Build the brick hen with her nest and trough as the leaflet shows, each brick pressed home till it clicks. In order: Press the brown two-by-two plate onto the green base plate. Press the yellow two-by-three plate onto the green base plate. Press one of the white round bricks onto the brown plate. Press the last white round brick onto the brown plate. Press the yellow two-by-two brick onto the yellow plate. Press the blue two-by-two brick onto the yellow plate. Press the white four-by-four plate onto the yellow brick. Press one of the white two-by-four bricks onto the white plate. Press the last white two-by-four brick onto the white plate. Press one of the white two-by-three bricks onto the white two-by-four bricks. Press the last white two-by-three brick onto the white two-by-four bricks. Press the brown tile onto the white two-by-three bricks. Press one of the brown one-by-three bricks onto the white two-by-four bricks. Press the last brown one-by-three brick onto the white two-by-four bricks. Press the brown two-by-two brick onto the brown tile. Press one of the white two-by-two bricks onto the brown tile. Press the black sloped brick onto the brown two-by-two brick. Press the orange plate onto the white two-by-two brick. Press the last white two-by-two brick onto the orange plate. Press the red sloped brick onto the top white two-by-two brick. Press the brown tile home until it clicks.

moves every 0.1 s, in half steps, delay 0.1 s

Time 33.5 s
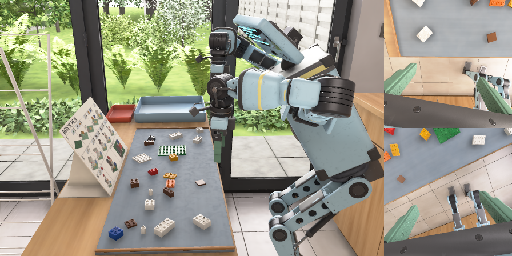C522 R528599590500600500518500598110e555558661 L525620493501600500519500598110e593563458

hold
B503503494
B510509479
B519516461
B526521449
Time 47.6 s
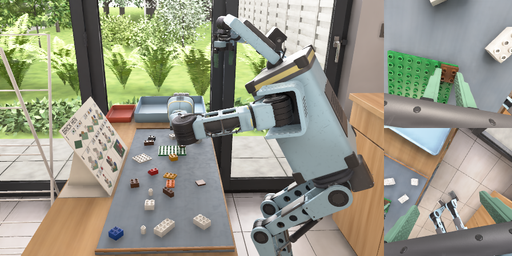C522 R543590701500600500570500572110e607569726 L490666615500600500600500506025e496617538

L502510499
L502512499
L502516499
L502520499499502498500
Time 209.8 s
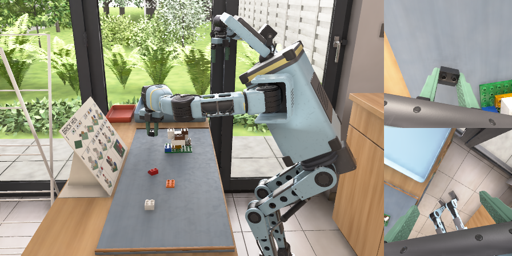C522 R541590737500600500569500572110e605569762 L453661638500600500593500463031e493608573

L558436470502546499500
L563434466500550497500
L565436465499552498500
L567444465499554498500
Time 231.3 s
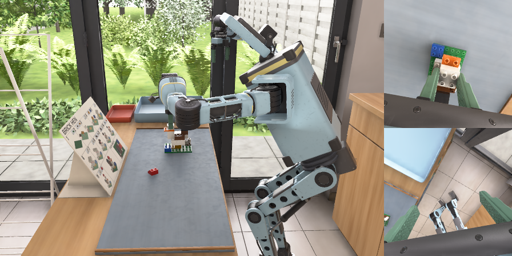C522 R541589737500600500569500572110e605569762 L477643614500600500492500600031e498603541

hold
hold
L503506500
L502502499500500497510
L500500500500500497508
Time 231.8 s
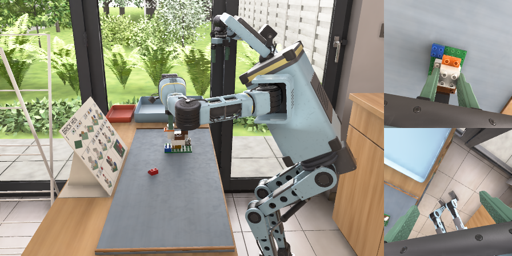C522 R541590737500600500569500572110e605569762 L477644614500600499492501600031e497603541

L500498500
hold
hold
hold
L500476500
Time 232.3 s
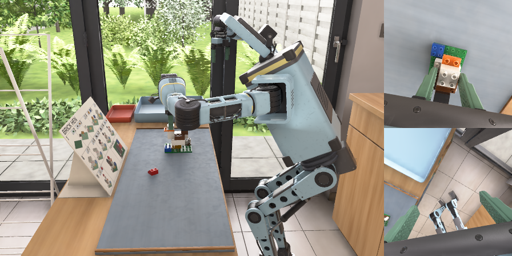C522 R541590737500600500569500572110e605569762 L477644614501600499492501600039e497603541

L497452497500502500500
L493452479500510500500
L490470456500522500504
L485482437500530500500
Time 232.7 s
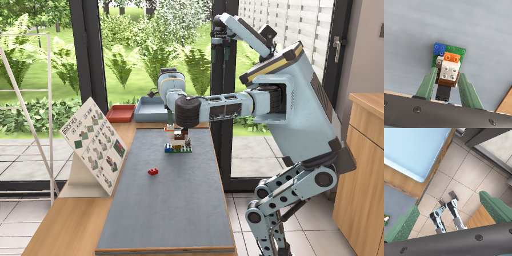C522 R541590737500600500569500572110e605569762 L476636612501600499496501600039e498600540

L480490426500536500500e527490442
L481510420500538500500
L482528422501538502500
L481540423500538500500
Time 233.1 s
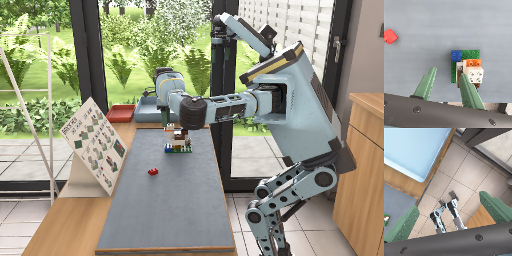C522 R541589737500600500569500572110e605569762 L472635597501600500521500598043e503599528

L479540421500538500500
L481544420498538501500
L481546420500538503500
L482548422500540500500
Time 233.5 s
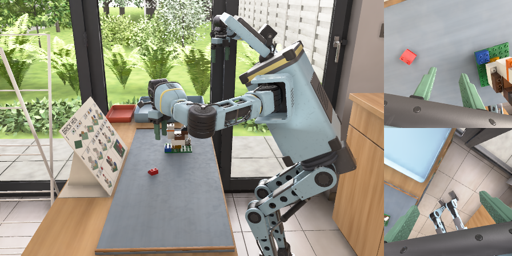C522 R541590737500600500569500572110e605569763 L468644580500600500548500588043e511602517

L481548423500538500500
L482548427498536501500
L485548432498534501500
L488544445500526500500
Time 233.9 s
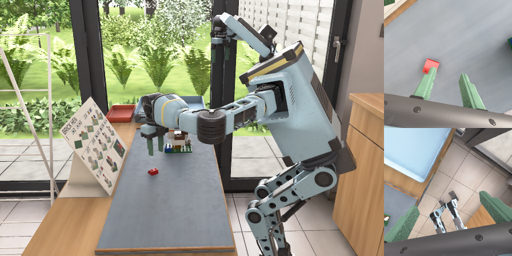C522 R541590737500600500569500572110e605569763 L464654563500600500571500570043e518603509

L490538459500518500500
L493522479500510503500
L498508494
L501500502500500500500
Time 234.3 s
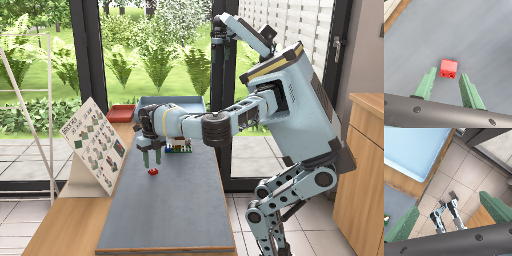C522 R541590737500600500569500572110e605569762 L461662554500600500581500559043e522604506

hold
hold
hold
L500506500500496500500
L502516499500494500500
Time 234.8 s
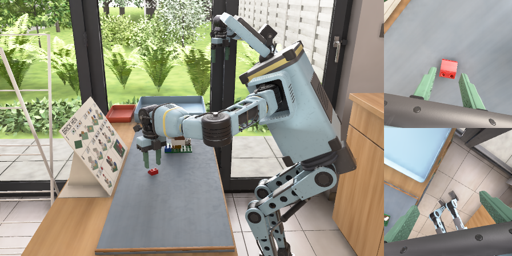C522 R541590737500600500569500572110e605569762 L462662555500600500580500559043e522604506

L502532499500496500500
L502542499500498500500e498502501
L500532500
L500512500
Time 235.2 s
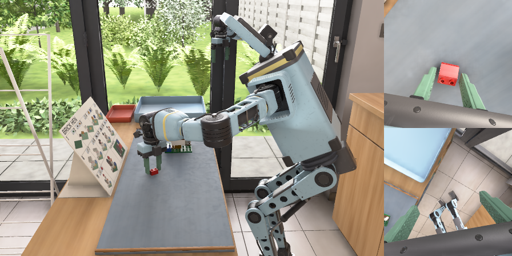C522 R541590737500600500569500572110e605569762 L462669554500600500579500562043e522605506

L500504500
hold
L500500500500500500479
hold
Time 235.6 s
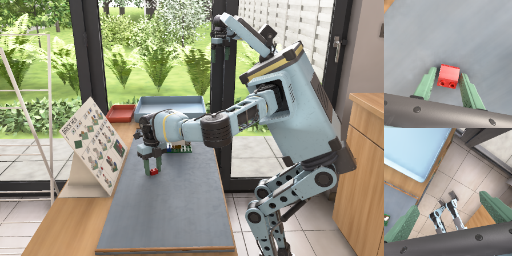C522 R541590737500600500569500572110e605569762 L462670554500600500579500562043e521605506

hold
hold
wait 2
L500480500
L501458504500498500500
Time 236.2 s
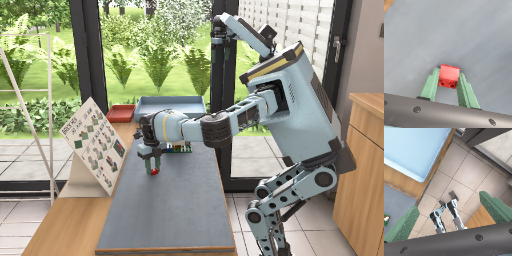C522 R541590737500600500569500572110e605569762 L462670554500600500579500562031e521605506

L505446522500490500500
L510446544500480500500
L514446564500472500500
L518444576502466499500
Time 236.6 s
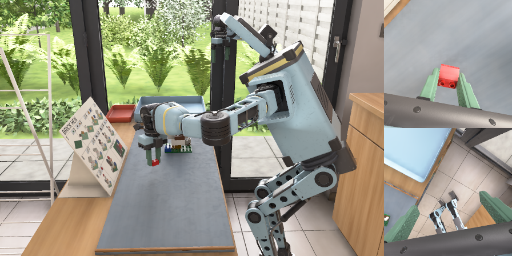C522 R541589737500600500569500572110e605569762 L463660559500600500574500568031e520603507

L519446580502464499500
L519448580502464499500
L519450580500462497500e462488542
L519452580499462498500
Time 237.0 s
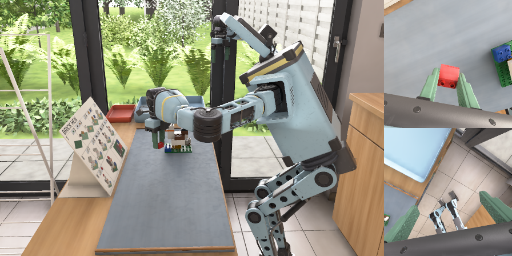C522 R541590737500600500569500572110e605569762 L467648575500600500553500585031e513603514

L519454580500462500500
L519456580502464499500
L519460580502464499500
L519468577500462500500
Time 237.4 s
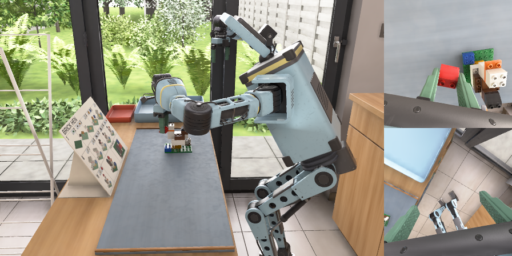C522 R541590737500600500569500572110e605569762 L472638593500600500528500596031e505600525

L518486573500464500500e472490554
L516504567500468500500e477494550
L513516554500476500500
L509518539502482499500
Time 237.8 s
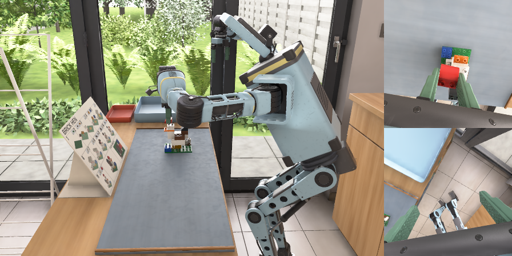C522 R541590737500600500569500572110e605569762 L476634608500600500501500600031e499599537

L507512521502490499500
L502506506
hold
hold
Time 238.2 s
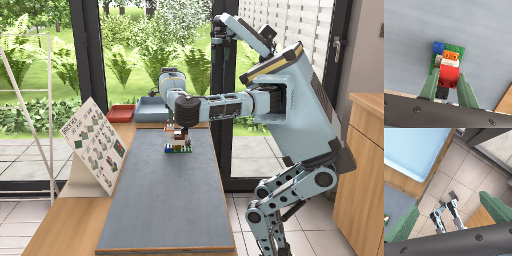C522 R541590737500600500569500572110e605569762 L477637614500600500493500600031e497600541

hold
L500502500
L502504499497500500500
L502506499
L500508500
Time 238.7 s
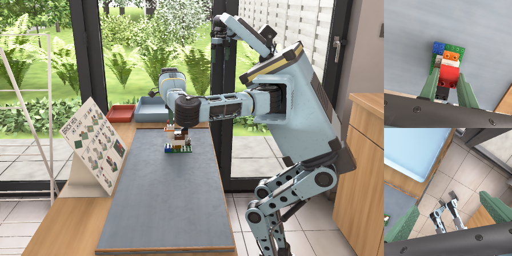C522 R541590737500600500569500572110e605569762 L477637613500600499493501600031e497600541

L500510500
L500510500500500500504
L503508500
L503510500
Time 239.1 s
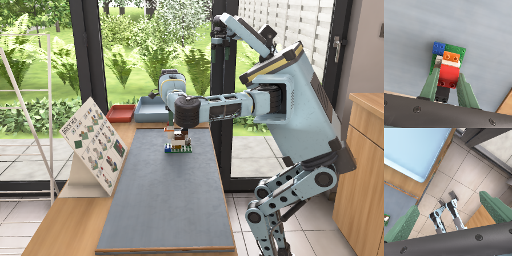C522 R541590737500600500569500572110e605569762 L477639614500600499493501600031e497601541

L503514500
L504516499
L504512499500500497500
hold
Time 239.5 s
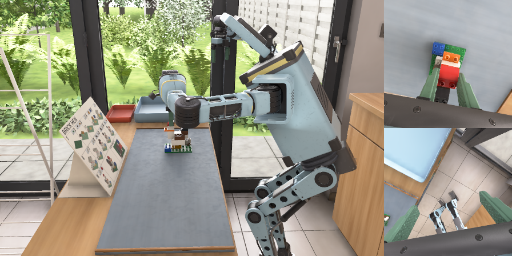C522 R541590737500600500569500572110e605569762 L477640614499600499493501600031e497601541

L503512500
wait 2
L503506500
L500502500499500498510
L500500500499500498508
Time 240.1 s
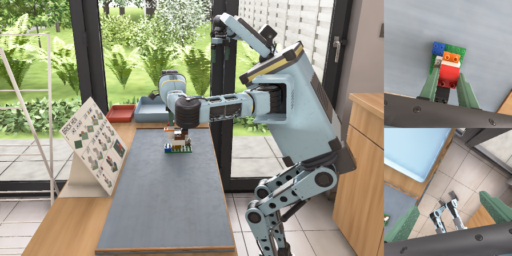C522 R541590737500600500569500572110e605569762 L477640614500600499493501600031e497601541

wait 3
L500500500
hold
hold
L500472500
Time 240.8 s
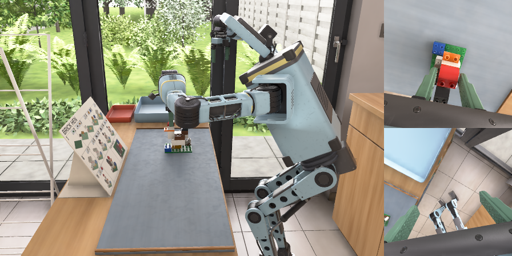C522 R541590737500600500569500572110e605569762 L477640614501600499493501600039e497601541

L503448500e498464501
L518456503503500500500e502458493
L535480502503500500470e504476492
L535502502
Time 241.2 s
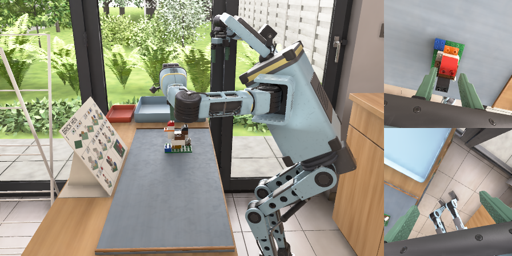C522 R541589737500600500569500572110e605569762 L480632614500600500493500600039e497596541

L524514501
L511512501500500500500
hold
hold
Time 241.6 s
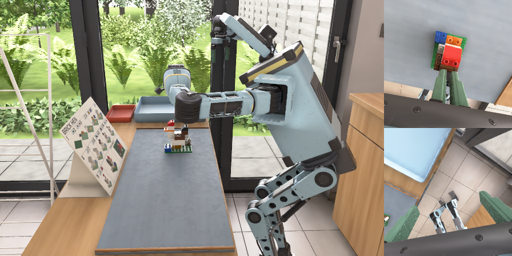C522 R541590737500600500569500572110e605569762 L485634614500600500493500600008e498596540

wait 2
L502502499
L502508499
L500530497
L499552498
L500562500
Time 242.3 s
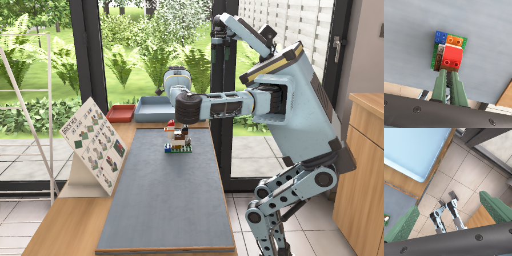C522 R541589737500600500569500572110e605569762 L485637614500600500493500600008e498597539

L500558500
L502542499
L500524500
L500514500
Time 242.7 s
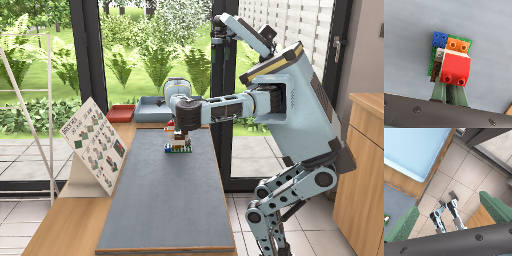C522 R541590737500600500569500572110e605569762 L485648614500600500493500600008e498603538

L500510500
L500508500
L500512500
L500516500
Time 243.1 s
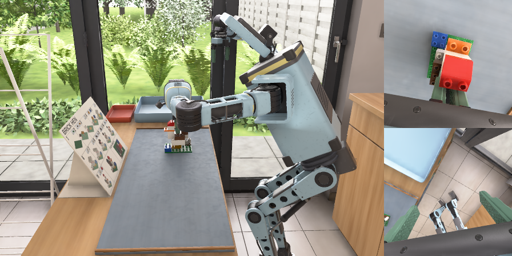C522 R541589737500600500569500572110e605569762 L485650614500600500493500600008e499604538

L500520500
hold
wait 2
L500482500e498484501
L500442500e497468503
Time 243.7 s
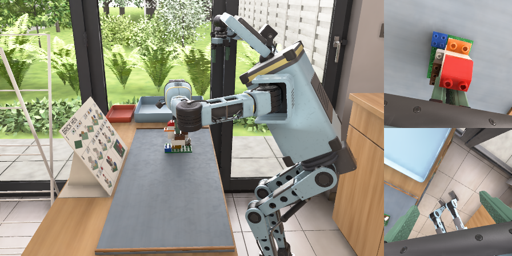C522 R541590737500600500569500572110e605569762 L485650614500600500493500600008e499604538

L498410501e497458503
L503410500
L509424498
L515440493500500500540
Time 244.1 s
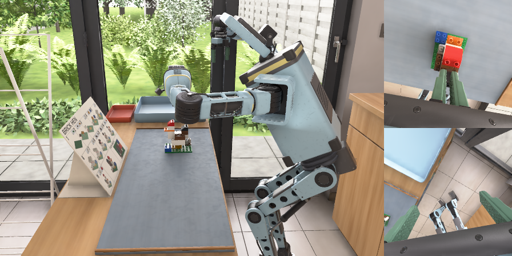C522 R541589737500600500569500572110e605569762 L485632614500600500493500600008e498596539

L522440489500500500540e507456489
Re503498500 L528432487500500500540e510444490
L531428487500500500540e514438486
L530434486499500498540e512452490
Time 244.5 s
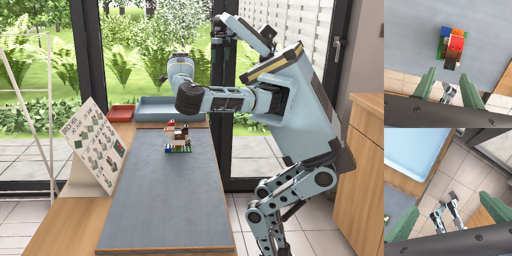C522 R541590737500600500569500572110e605569762 L490619611499600500493500600051e499587538

L525446487500500500540e511466491
L519464492502500499538e509474492
L511482494e507480496
hold
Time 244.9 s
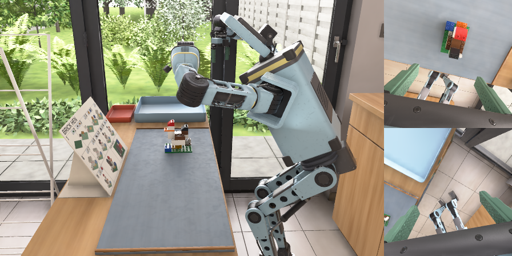C522 R541589737500600500569500572110e605569762 L495609609500600501493499600108e502579535

L500500500
hold
hold
hold
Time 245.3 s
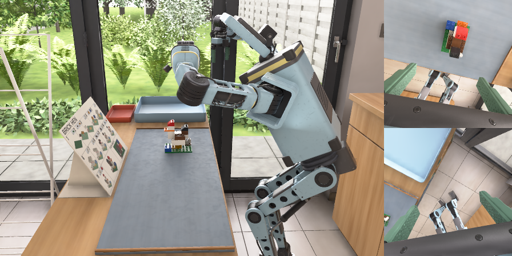C522 R541590737500600500569500572110e605569762 L496608608500600500493500600110e502578535

hold
hold
hold
hold
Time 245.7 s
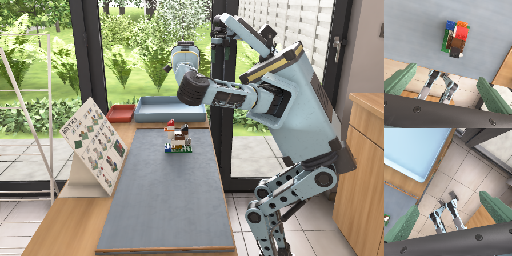C522 R541590737500600500569500572110e605569762 L496608608500600500493500600110e502578535

done
